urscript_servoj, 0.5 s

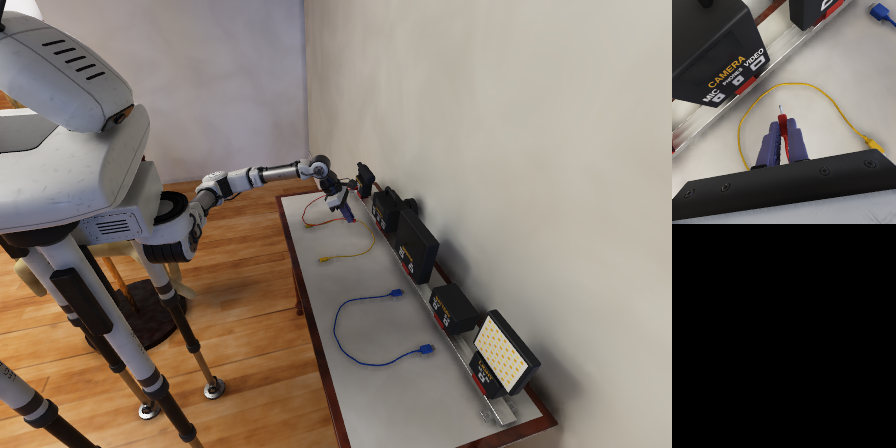R joints -79 80 78 101 -86 -74 9, 782 200 95, 44 -24 -87, -49 -87 -1, 11. Torso joints 590. Base. Camera 459 -693 805, 23 75 -62, 96 -28 2
servoj([-1.3761, 1.3896, 1.3693, 1.7637, -1.5017, -1.2858, 0.1589])
rq_move(230)
set_torso([0.590])
set_base([0.000, 0.000, 0.0000])

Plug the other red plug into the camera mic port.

servoj([-1.2630, 1.4329, 1.4317, 1.7331, -1.2134, -1.2587, -0.4552])
rq_move(255)
set_torso([0.591])
set_base([0.000, 0.000, -0.0001])
